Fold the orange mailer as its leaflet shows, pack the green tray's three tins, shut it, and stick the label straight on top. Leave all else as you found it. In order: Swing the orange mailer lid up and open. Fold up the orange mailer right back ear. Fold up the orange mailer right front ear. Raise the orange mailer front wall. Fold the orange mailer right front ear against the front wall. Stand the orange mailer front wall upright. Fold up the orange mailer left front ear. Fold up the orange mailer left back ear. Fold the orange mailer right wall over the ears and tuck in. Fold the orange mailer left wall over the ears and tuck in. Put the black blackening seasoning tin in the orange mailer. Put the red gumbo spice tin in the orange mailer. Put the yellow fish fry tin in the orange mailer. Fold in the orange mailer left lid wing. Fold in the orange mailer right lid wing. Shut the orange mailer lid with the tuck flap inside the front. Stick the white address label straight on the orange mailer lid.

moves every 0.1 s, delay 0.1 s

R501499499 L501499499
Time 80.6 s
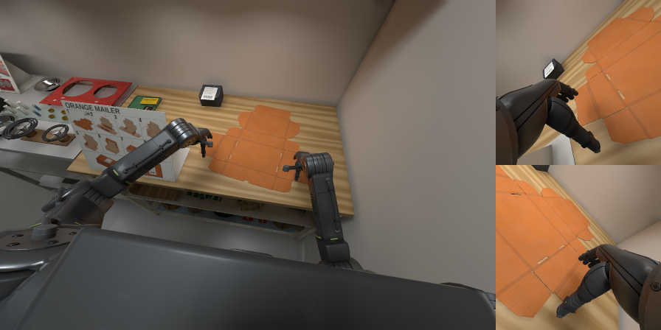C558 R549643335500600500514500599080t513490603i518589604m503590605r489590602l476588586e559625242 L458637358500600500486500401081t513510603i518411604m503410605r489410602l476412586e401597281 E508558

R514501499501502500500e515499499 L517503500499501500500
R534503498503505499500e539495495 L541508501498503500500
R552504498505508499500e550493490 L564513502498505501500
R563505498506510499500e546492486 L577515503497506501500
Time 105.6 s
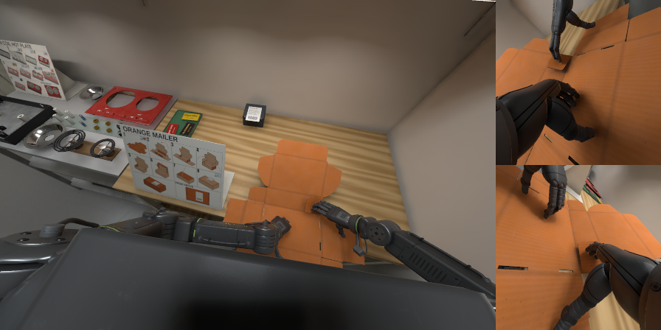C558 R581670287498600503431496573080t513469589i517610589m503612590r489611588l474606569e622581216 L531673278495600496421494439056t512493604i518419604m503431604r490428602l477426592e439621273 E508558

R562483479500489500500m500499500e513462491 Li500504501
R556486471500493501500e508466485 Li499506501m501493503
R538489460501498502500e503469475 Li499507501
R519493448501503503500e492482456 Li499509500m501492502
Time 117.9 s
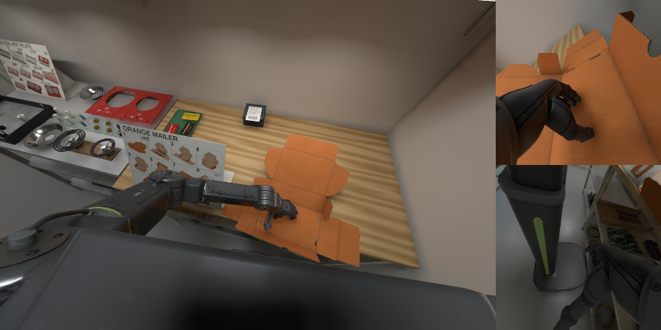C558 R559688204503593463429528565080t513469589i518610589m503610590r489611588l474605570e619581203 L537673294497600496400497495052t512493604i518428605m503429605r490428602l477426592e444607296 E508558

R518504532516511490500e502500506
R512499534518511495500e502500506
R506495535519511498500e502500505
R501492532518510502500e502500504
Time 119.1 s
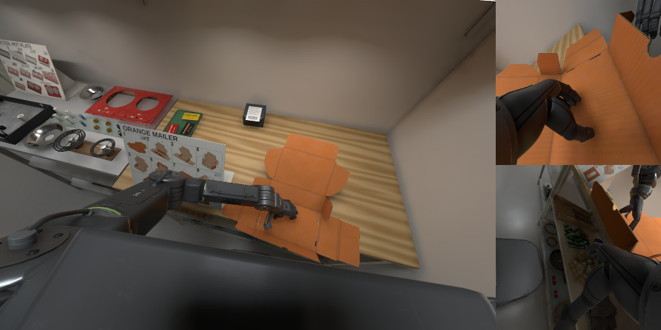C558 R563684225500600500447500585080t513469589i518610589m503610590r489611588l474605570e620581207 L537673294497600496400497495052t512493604i518428605m503429605r490428602l477426592e444607296 E508558

R500500501
hold
R502500502t500502502i500498502m500498502r500498502l501498503
R513497507502499501500t500507507i500493507m500492507r500492506l502493507
R526494513503498502500t500511509i500489509m500489509r500488509l502490510
R537489518504498502500t500510507i500488509m500488509r500488509l501490509
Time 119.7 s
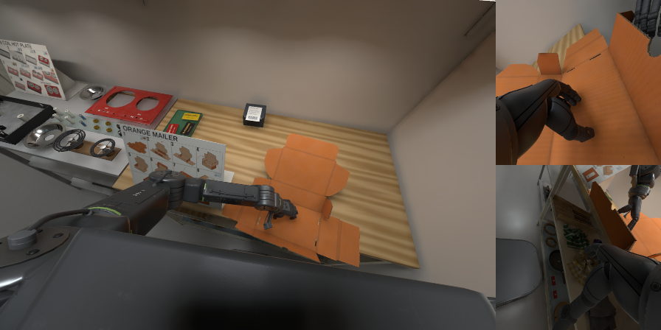C558 R566684226499600501446498584080t513475595i518604595m503604597r490604594l476599577e622579208 L537673294497600496400497495052t512493604i518428605m504428605r490428602l477426592e445607296 E508558

R543484521504498503500t500507504i500486509m500488508r500488508l500491508 Lm500487503
R541479527t500504502i500487507m500487506r500488506l500490507
R537476533503499502500t500504502i500486504m500487503r500487503l500490506
R527473541503498502500t500505503i500487502m500488501r500488501l500491505
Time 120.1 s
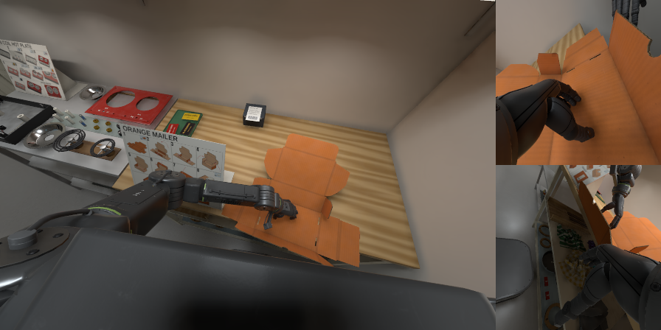C558 R580677236496600506445493583080t513484600i518584605m503586605r490586602l476585587e626569213 L537673294497600496400497495052t512493604i518428605m503429605r490428602l477426592e444607296 E508558

R517472548504497502500t500507503i500494500m500494500r500495500l500495503
R504474551505494503500t500507503i500497500m500495500r500495500
R494477550506492504500t500510502l500498501
R484482545507489506500t500510502
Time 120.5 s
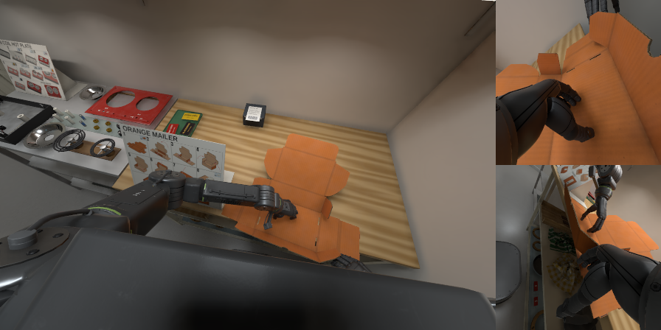C558 R582669250493599510441488580075t513492604i518579605m503579605r490580602l476581589e629561218 L537673294497600496400497495052t512493604i518428605m503429605r490428602l477426592e444607296 E508558

R477488539507487506500t500508501i500499500m500499500
R471494532507485507500t500510501i500495500m500497500
R466500526506483506500t501521501i500489501m500494500
R464503515505484505500t500500499i500501500m500501500
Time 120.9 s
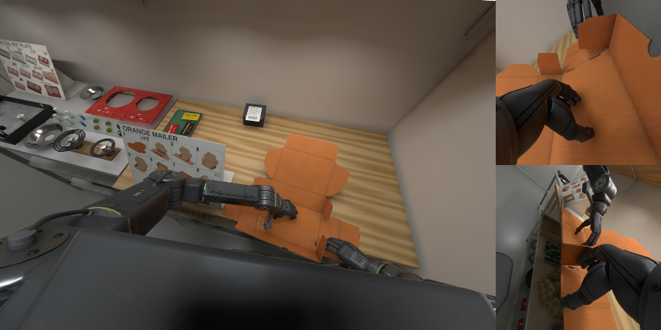C558 R573666261484598515430478568055t513506605i518572606m503575605r490579602l476580590e628565219 L537673294497600496400497495052t512493604i518428605m503429605r490428602l477426592e444607296 E508558

R463506505504486504500t500494499i500506500
R468507499503489504500i500510499e495521506
R475508497503492504500i500507499e496517508 Lm500486503
R484506498502495503500i501505499
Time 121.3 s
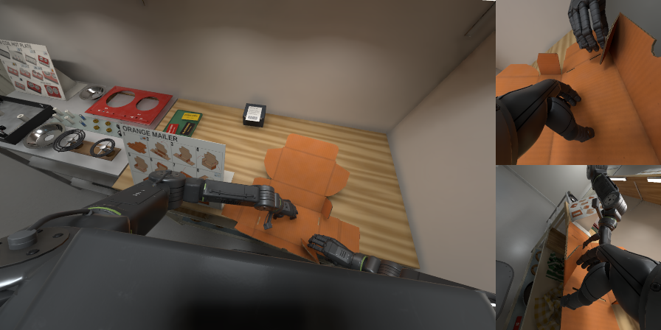C558 R562668262478596517423472557065t513501604i517579605m503578605r490579602l476580590e627572220 L537673294497600496400497495052t512493604i518428605m503429605r490428602l477426592e444607296 E508558

R491505500
Ri501501500
R499500501500500501500
R512494503500504501500i500499500
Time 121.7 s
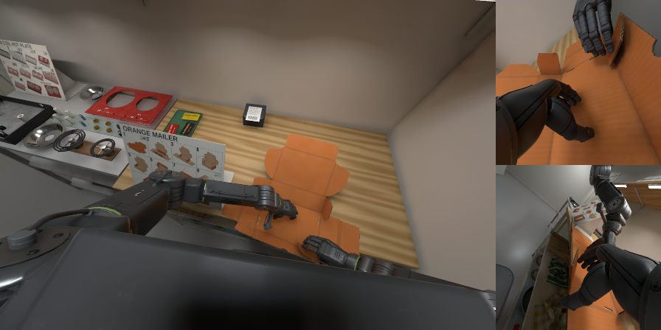C558 R560669262476595517422470555066t513501604i518581605m503578605r490579602l476580590e626574221 L537673294497600496400497495052t512493604i518428605m503429605r490428602l477426592e444607296 E508558

R526487504500510500500i500498500
R542487496499517499500
R550489485497522497500i500498500
R540483481493527493500
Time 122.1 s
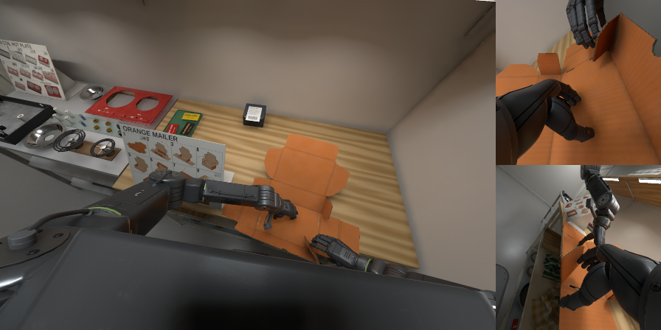C558 R571666261479596520431471566065t513501604i518579605m503578605r490579602l476580590e628566220 L537673294497600496400497495052t512493604i518428605m503429605r490428602l477426592e444607296 E508558

R522471483488529490500
R504462486485530490500
R484467487492533499500
R468476488503536509500
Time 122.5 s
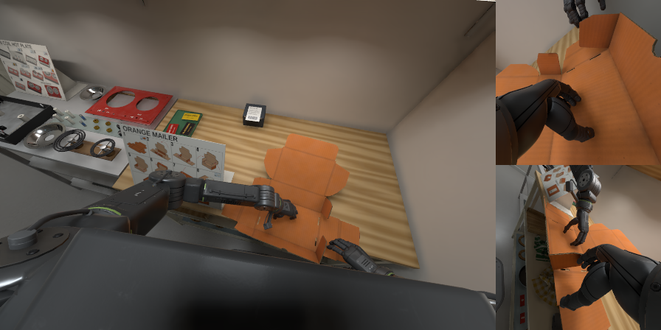C558 R575655256492599513455484588065t513501604i518579605m503578605r490579602l476580590e630554220 L537673294497600496400497495052t512493604i518428605m503429604r490428602l477426592e444607296 E508558

R455488490514539517500
R446495493521541522500
R439499494525541525500
R439500495525540524500e447591450
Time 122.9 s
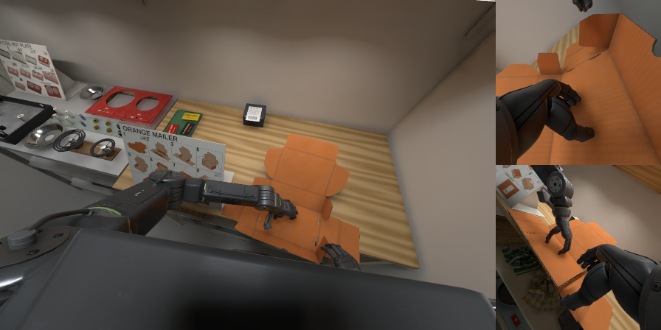C558 R559652254482591537502463593065t513500604i518579605m503578605r490579602l476580590e624574213 L537673294497600496400497495052t512493604i518428605m503429604r490428602l477426592e444607296 E508558

R455499496519529518500e453565457 Lm500487503
R475499498
hold
R498501501501502501500
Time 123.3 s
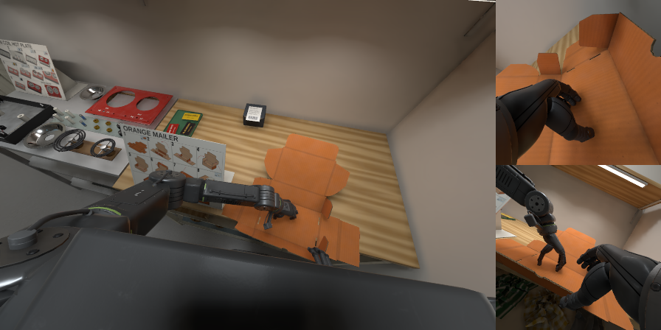C558 R548652253481581556530451582065t513500604i518579605m503578605r490579602l476580590e614590202 L537673294497600496400497495052t512493604i518428605m503428604r490428602l477426592e445607297 E508558

hold
hold
R500500501 Lm500488504
R499506505t500506500i500493500m500495500r500495500l501496502e496503497
R497516511501500500500e488510491
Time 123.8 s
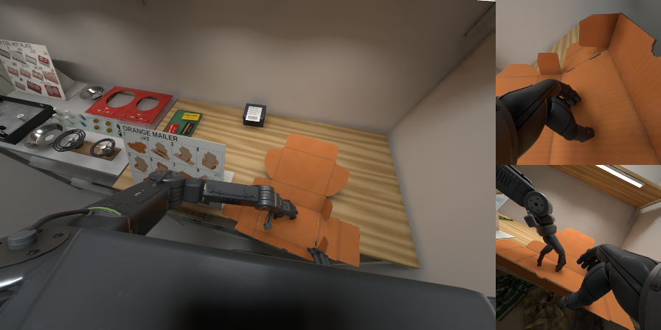C558 R547652253481581556531451581065t513501604i518578605m503578605r490578602l476580590e613591202 L537673294497600496400497495052t512493604i518429605m503428605r490428602l477426592e445607296 E508558

R495525516502500500500t500506500i500493500m500495500r500495500l500496501e481516488
R494530518502500499500t500505500i500493500m500495500r500495500l500495501e478520489
R494530518t499505500m500495500r500495500l500494500
R495528517t499505500i500495500m500495500r500495500l500495500
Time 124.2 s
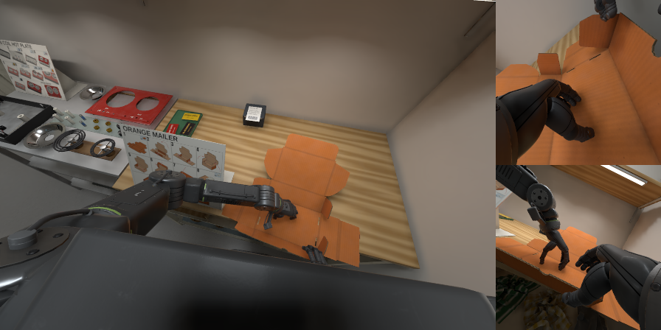C558 R546660258481579558530449580049t513508604i518568605m503571605r490571602l477573592e606596198 L537673294497600496400497495052t512493604i518429605m503429605r490428602l477426592e445607296 E508558

R496521514500500500500t500505500i500495500m500495500r500495500l500495500
Rt500504500m500495500r500495500l500495500
R499506504t500504500i500496500m500495500r500495500l500495500
Rt500504500i500496500m500495500r500495500l500495500
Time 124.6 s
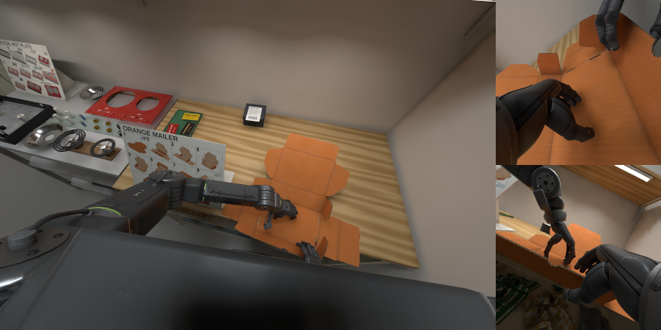C558 R544666262482579558530448580038t513513604i518563605m504565605r490565602l477566592e603600199 L537673294497600496400497495052t512493604i518429605m503429605r490428602l477426592e445607296 E508558

Rt500504500i500496500m500495500r500495500l500495500
Rt500504500i500496500m500495500r500495500l500495500
Rt500504500i500497500m500495500r500495500l500495500
Rt500504500i500496500m500495500r500495500l500495500
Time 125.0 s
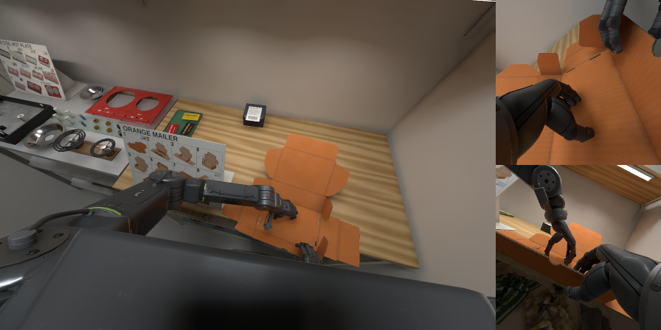C558 R544666262482579558530448580027t513518604i518558605m504558605r490559602l477560592e603600199 L537673294497600496400497495052t512493604i518429605m503429605r490428602l477426592e445607296 E508558

Rt500504500m500495500r500495500l500495500
Rt500504500i500496500m500495500r500495500l500495500
Rt500504500i500496500m500495500r500495500l500495500 L493508504498503504500
Rt500504500i500496500m500495500r500495500l500495500 L484500514499509504500
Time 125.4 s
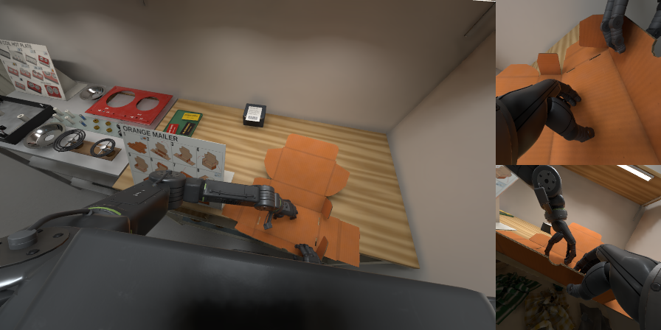C558 R544666262482579558530448580018t513523604i518554605m504552605r490553602l477553592e603600199 L537673294497600496400497495052t512493604i518429605m503429605r490428602l477426592e444607297 E508558

R503500501500499500500t500505500i500496500m500495500r500495500l500495500 L482497517499510504500
R506500501500498500500t500505500i500496500m500495500r500495500l500495500 L487498514499506504500
R511500500500496500500t500505500i500496500m500495500r500495500l500495500 L497500506499500503500m498498500
R517500497500494500500t500505500i500496500m500495500r500495500l500496500 L505500497499495502500m498504499
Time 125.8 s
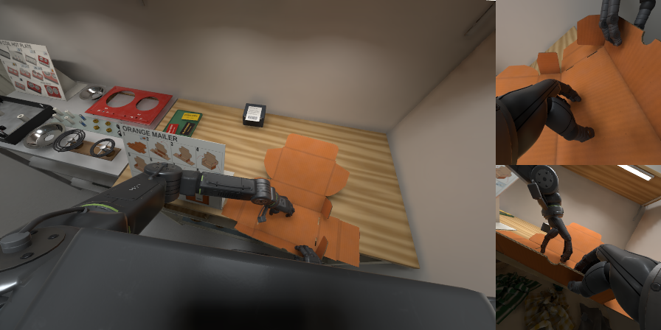C558 R545666262481579558529448580006t513528605i518549605m504546606r490546602l477547592e604599199 L533672297495600496400495504058t512493604i518429605m505416608r490428602l477426592e442602300 E508558

R519500495500493500500t500505500i500496500 L508501493500493502500m498506499e508505496
R518500496500493500500t499500500i500496501 L508500492500493501500m499507499
R513500497500495500500t500503499i500498500m500498499l500498500 L506502494500495501500m500507499
Rt502520492i499492496m500494497r500497498l500496500 L503504497500497500500m500506499
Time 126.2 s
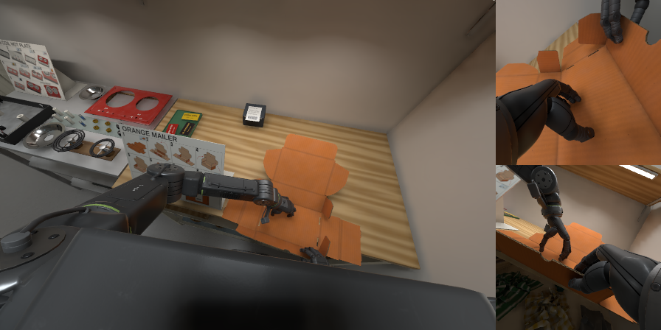C558 R551666261477579556523448582002t513530605i518545606m504543606r490543603l477544592e610594201 L535672296493600495400493498055t512493604i518429605m503423607r490428602l477426592e444604299 E508558

Rt505536479i499484490m501489493r501495497 L500508498m500504499
R500500499t507544468i499479486m501486491r501493497 L499512499m500504499
Rt507542469r501494497l501497499 L498513499
R500500498500500500500m503486492l502496498 L497512499m500503501
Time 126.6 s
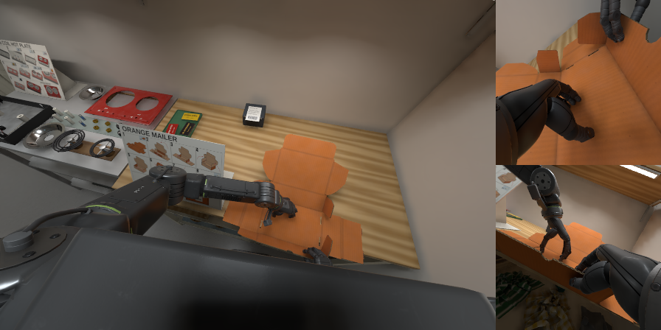C558 R552666261476579556522448583000t513533604i517542604m503543605r490543602l476542592e610594202 L536673295495600495400495496052t512493604i518429605m503427604r490428602l477426592e445605298 E508558

Rm501485491r501493497
Rt507541470i499479488 Li500498501m500502502
Lm500502503
hold
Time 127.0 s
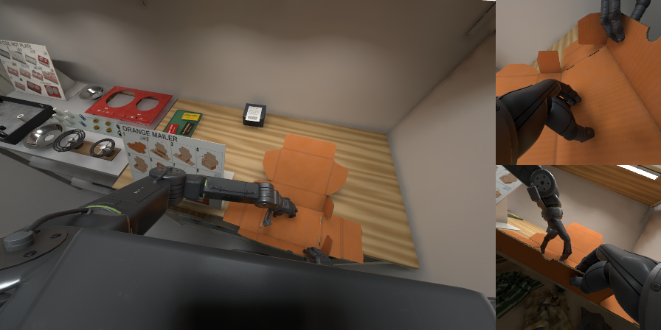C558 R552666261476579556521448583000t513533604i517542604m504543605r489542602l477541592e611594202 L537673296497600495400497496051t512493604i518430605m503428604r490428602l477426592e445605298 E508558

L496509499i500497501
L496499499i500496501
R500499499 L496489499i500496500
R502499499 L497488499m501502502
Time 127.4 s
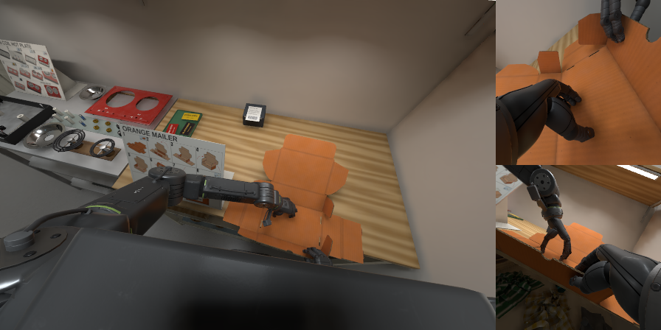C558 R552666260475579556521448583000t514533604i517542604m504542605r489542602l477541592e610593202 L536672295495600495400495496053t512493604i518427606m503428606r490428602l477426592e444605298 E508558

R504500499500500500500 L499490499i500500499
R507500498500499500500 L500495499i500501500m500500499
R509500498500498500500t505541470i498478486l499500500 L501499499m500499499
R510500498500497500500 Li500501500
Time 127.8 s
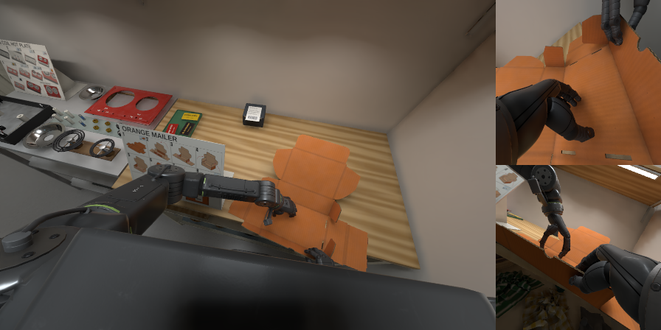C558 R554666260475579556520448583000t515534604i517543605m504542605r490540601l478539591e612592202 L536670295494600495400493496052t512493604i518428605m504429606r490428602l477426592e444604299 E508558

R509500499 L501502499
L500507499
L500512499
L499515499
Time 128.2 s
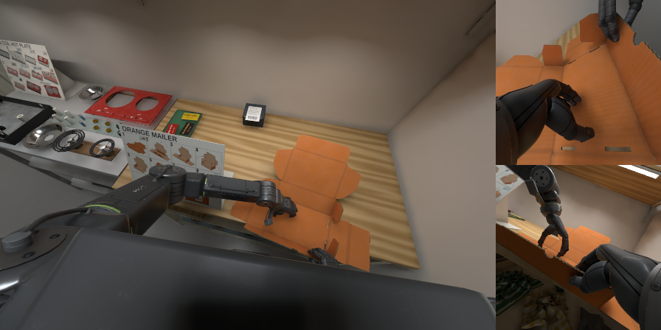C558 R556666260474579555518448584000t515534604i518543604m504542605r490540601l477539591e613590203 L536672295493600494400493496052t512493604i518428605m504429606r490428602l477426592e445605298 E508558

L499515499
L498513499
Lm499497501
hold
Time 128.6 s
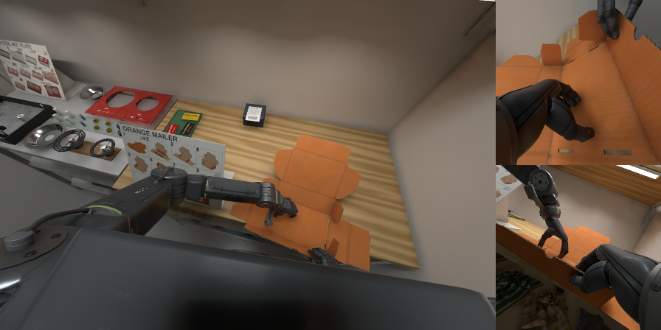C558 R556666260474579555518448583000t514534604i518543604m504542605r490540601l477539591e614590204 L538673296496600495400496496050t512493604i518430605m504431604r490428602l477426592e446605298 E508558

R500500500 Lm499495502
Li500498501m500494502
L496511500
L496505500m500493503
L496494500m500492503
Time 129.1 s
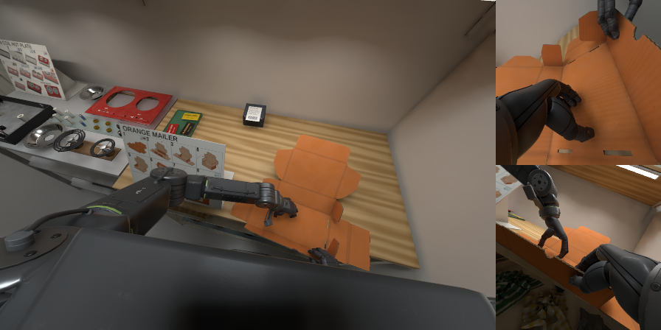C558 R557666260474579555518448583000t514534604i518543604m504542605r490540601l477539591e614590204 L537673296497600495400497496051t512493604i517429605m503431604r490428602l477426592e445605298 E508558

R500500500500499501500t504541471i498479487 L497489499i501498501
R501500500500498501500 L499490499
R501500500500496500500 L501493498500499502500i500501500m500499500
R502500500500494500500 L501497498m500504499
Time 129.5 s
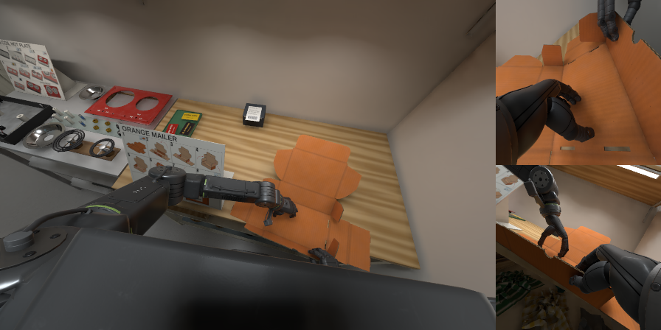C558 R556666260473579555517448584000t514534604i518543604m504542605r490540601l477539591e614589203 L536671295494600495400494496055t512493604i518427606m503424607r490428602l477426592e444605298 E508558

R503500500500493500500 L501500498
R504500500500492500500 L501501498500499500500m500503499
R504501500500492500500 L501502498
R502501500500493500500t503540471i498477486
